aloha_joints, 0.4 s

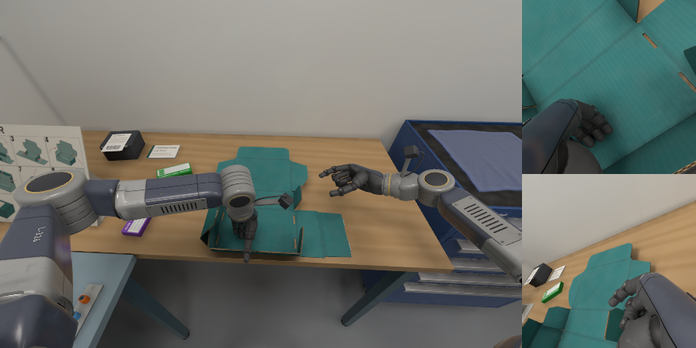R joints 71 69 -93 81 136 -48 11, 526 -193 143, -14 94 -30, 97 8 -21, 48, tips 15 4 124, 16 90 125, 7 43 74, -10 40 67, -21 39 59. L joints 22 80 -96 97 70 -82 74, 404 29 33, -46 2 -89, -88 5 46, 81, tips 14 13 123, 20 -84 125, 4 -82 125, -12 -81 122, -28 -82 109. Torso joints 583. Base. Camera 112 -1 588, 71 0 -70, -1 -100 0
[0.389, 1.391, -1.683, 1.696, 1.220, -1.434, 1.289, 0.84, 0.014, 0.013, 0.123, 0.020, -0.084, 0.125, 0.004, -0.082, 0.125, -0.012, -0.081, 0.122, -0.028, -0.082, 0.109, 1.237, 1.212, -1.623, 1.420, 2.380, -0.844, 0.187, 0.50, 0.015, 0.004, 0.124, 0.016, 0.090, 0.125, 0.007, 0.043, 0.074, -0.010, 0.040, 0.067, -0.021, 0.039, 0.059, 0.583, 0.000, 0.000, 0.000]

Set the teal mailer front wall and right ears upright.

[0.367, 1.372, -1.674, 1.611, 1.290, -1.453, 1.213, 0.66, 0.015, -0.001, 0.126, 0.021, -0.084, 0.125, 0.004, -0.082, 0.125, -0.012, -0.081, 0.122, -0.028, -0.082, 0.109, 1.235, 1.212, -1.622, 1.418, 2.381, -0.844, 0.187, 0.50, 0.015, 0.004, 0.124, 0.016, 0.090, 0.125, 0.006, 0.043, 0.074, -0.010, 0.040, 0.066, -0.021, 0.039, 0.059, 0.582, 0.000, 0.000, 0.000]
